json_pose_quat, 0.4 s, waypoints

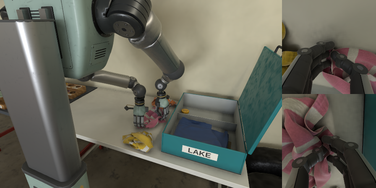R 562 -210 26, -2 -9 -100, -14 -99 9, 0, tips 0 -11 145, 23 -5 144, 0 7 148, -23 -4 145. L 429 -102 19, -3 -1 -100, 98 20 -3, 0, tips 0 12 144, 23 2 144, 0 -6 147, -23 -1 145. Base. Camera -416 -487 648, 84 37 -41, 40 -92 -1
{"right": {"position": [0.562, -0.210, 0.026], "rotation": [0.044, 0.996, -0.071, -0.006], "gripper": 0.000, "thumb": [0.000, -0.011, 0.145], "index": [0.023, -0.005, 0.144], "middle": [0.000, 0.007, 0.148], "ring": [-0.023, -0.004, 0.145]}, "left": {"position": [0.429, -0.102, 0.019], "rotation": [0.008, -0.633, -0.774, 0.012], "gripper": 0.000, "thumb": [0.000, 0.012, 0.144], "index": [0.023, 0.002, 0.144], "middle": [0.000, -0.006, 0.147], "ring": [-0.023, -0.001, 0.145]}, "base": [0.000, 0.000, 0.000]}

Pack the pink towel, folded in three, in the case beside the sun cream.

{"right": {"position": [0.553, -0.198, 0.116], "rotation": [0.004, 0.957, -0.278, 0.083], "gripper": 0.001, "thumb": [0.000, 0.004, 0.138], "index": [0.023, -0.006, 0.143], "middle": [0.000, -0.005, 0.143], "ring": [-0.023, -0.007, 0.143]}, "left": {"position": [0.440, -0.062, 0.107], "rotation": [-0.055, -0.651, -0.755, -0.053], "thumb": [0.000, 0.001, 0.139], "middle": [0.000, 0.004, 0.143], "ring": [-0.023, 0.002, 0.143]}}
